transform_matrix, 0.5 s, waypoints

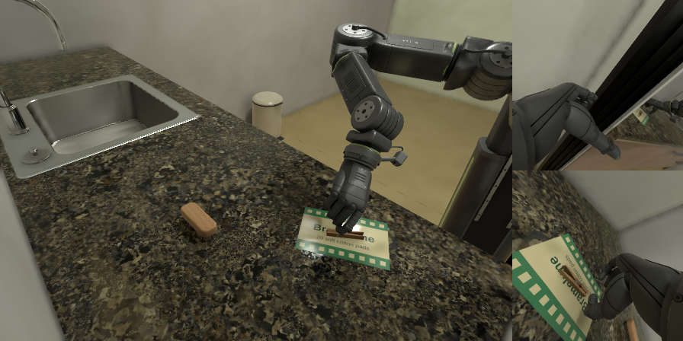R 448 -476 945, 13 -34 -93, 98 21 6, 17, tips 14 19 91, 14 60 92, 6 37 62, -9 34 55, -18 33 50. L 444 36 1040, -31 -90 -31, -95 30 11, 81, tips 13 10 103, 18 -89 104, 3 -89 105, -11 -90 102, -24 -88 86. Camera 873 -465 1361, -75 -30 -60, -38 93 0
right matrix: -0.178 0.976 0.128 0.448 0.918 0.212 -0.335 -0.476 -0.354 0.058 -0.933 0.945; gripper: 0.017; thumb: 0.014 0.019 0.091; index: 0.014 0.060 0.092; middle: 0.006 0.037 0.062; ring: -0.009 0.034 0.055; little: -0.018 0.033 0.050
left matrix: 0.004 -0.949 -0.315 0.444 -0.328 0.296 -0.897 0.036 0.945 0.107 -0.310 1.040; gripper: 0.081; thumb: 0.013 0.010 0.103; index: 0.018 -0.089 0.104; middle: 0.003 -0.089 0.105; ring: -0.011 -0.090 0.102; little: -0.024 -0.088 0.086

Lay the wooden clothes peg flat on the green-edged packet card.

right matrix: -0.180 0.975 0.127 0.441 0.918 0.213 -0.334 -0.459 -0.353 0.056 -0.934 1.027; gripper: 0.023; thumb: 0.014 0.015 0.090; index: 0.013 0.064 0.092; little: -0.018 0.032 0.049
left matrix: 0.004 -0.949 -0.314 0.444 -0.327 0.295 -0.898 0.037 0.945 0.106 -0.310 1.040
